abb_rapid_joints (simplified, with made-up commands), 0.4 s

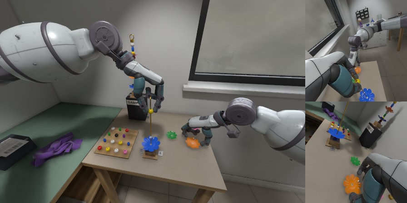R joints 102 58 -68 120 82 -60 -3, 657 -135 830, 1 0 -100, 49 87 1, 40, tips 22 17 145, 22 100 147, 9 54 93. L joints 139 56 -83 120 118 -65 1, 570 76 1058, -21 -8 -97, -38 93 1, 3, tips 22 -41 153, 24 -74 155, 9 -56 79. Torso joints 291. Base. Head 10 30. Camera 264 15 1265, 85 15 -50, 17 -99 0
T_ROB_R: MoveAbsJ [102.2,58.4,-67.8,119.9,82.0,-60.3,-2.8], v10, fine, tool0;
T_ROB_R: g_MoveTo 40.0;
T_ROB_R: Set_thumb [21.6,16.6,145.5];
T_ROB_R: Set_index [21.9,99.6,146.9];
T_ROB_R: Set_middle [8.5,54.3,92.7];
T_ROB_L: MoveAbsJ [139.0,55.8,-82.9,119.8,118.3,-65.3,1.1], v10, fine, tool0;
T_ROB_L: g_MoveTo 3.4;
T_ROB_L: Set_thumb [21.8,-41.2,152.9];
T_ROB_L: Set_index [23.9,-74.0,154.6];
T_ROB_L: Set_middle [8.9,-56.0,78.9];
Set_torso [290.7];
Set_base [0.0,0.0,0.0];
Set_head [9.8,29.9];

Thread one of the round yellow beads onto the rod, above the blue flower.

T_ROB_R: MoveAbsJ [102.1,58.4,-67.9,119.8,81.9,-60.2,-2.9], v10, fine, tool0;
T_ROB_R: g_MoveTo 40.7;
T_ROB_R: Set_thumb [20.8,16.5,145.9];
T_ROB_R: Set_index [21.9,99.8,146.9];
T_ROB_R: Set_middle [8.5,54.3,93.5];
T_ROB_L: MoveAbsJ [134.7,56.9,-86.1,121.8,114.4,-60.9,-0.4], v200, fine, tool0;
T_ROB_L: g_MoveTo 0.0;
T_ROB_L: Set_thumb [22.5,-52.9,149.6];
T_ROB_L: Set_index [25.7,-62.4,151.1];
T_ROB_L: Set_middle [8.9,-55.1,79.5];
Set_torso [292.2];
Set_base [0.0,-0.1,0.0];
